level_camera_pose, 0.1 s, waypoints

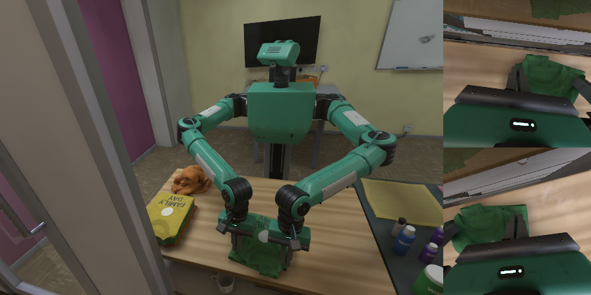R 6 616 444, -4 99 -16, -94 1 34, 4. L 150 612 388, -6 98 -17, -94 0 35, 5. Base. Camera 1458, -3 48 88, 100 7 0
R502654361496599484406501534004 L538653347494598483406500535005 B500500500

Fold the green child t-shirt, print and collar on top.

R501656361496599484406501534000 L537655347494598483406500535006
